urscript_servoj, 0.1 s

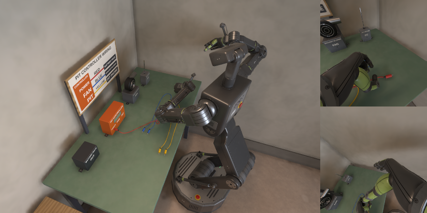R joints 27 95 27 140 -90 97 -46, 344 -320 1248, 63 46 -62, 43 -88 -22, 96, tips 15 -12 123, 21 106 124, 4 106 125, -13 107 122, -28 104 102. L joints 53 2 -80 103 11 -86 110, 420 -171 910, 11 -50 -86, -98 -19 -2, 13, tips 17 -27 106, 17 -67 108, 7 -43 74, -10 -40 66, -21 -39 60. Torso joints 435. Base. Camera -262 901 1963, 46 -54 -70, -76 -65 1
servoj([0.4789, 1.6512, 0.4748, 2.4408, -1.5663, 1.6868, -0.8059]) # right
rq_move(0) # right
set_thumb([0.015, -0.012, 0.123]) # right
set_index([0.021, 0.106, 0.124]) # right
set_middle([0.004, 0.106, 0.125]) # right
set_ring([-0.013, 0.107, 0.122]) # right
set_little([-0.028, 0.104, 0.102]) # right
servoj([0.9259, 0.0273, -1.3998, 1.8048, 0.1853, -1.5093, 1.9237]) # left
rq_move(222) # left
set_thumb([0.017, -0.027, 0.106]) # left
set_index([0.017, -0.067, 0.108]) # left
set_middle([0.007, -0.043, 0.074]) # left
set_ring([-0.010, -0.040, 0.066]) # left
set_little([-0.021, -0.039, 0.060]) # left
set_torso([0.435])
set_base([0.000, 0.000, 0.0000])

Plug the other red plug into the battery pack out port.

servoj([0.4778, 1.6566, 0.4755, 2.4400, -1.5631, 1.6824, -0.8045]) # right
servoj([0.9167, -0.0146, -1.4365, 1.7137, 0.1726, -1.4235, 1.9139]) # left
set_middle([0.007, -0.043, 0.073]) # left
set_base([0.000, 0.000, -0.0003])
